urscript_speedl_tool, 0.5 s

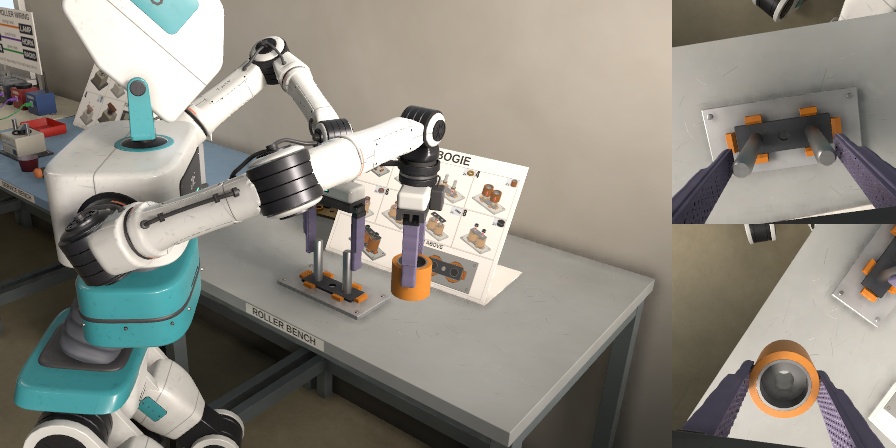R 139 552 1064, 0 100 0, 26 0 97, 69. L -1 630 1280, 0 100 0, -75 0 66, 114. Base. Camera 1519, 0 40 92, 100 -1 0

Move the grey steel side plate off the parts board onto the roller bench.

speedl(in_tool([0.000, 0.000, 0.000, 0.00, 0.00, 0.00]), a=5) # right
rq_move(137) # right
speedl(in_tool([-0.002, 0.011, -0.067, 0.00, 0.00, 0.00]), a=5) # left
rq_move(29) # left
set_base([0.000, 0.000, 0.000])
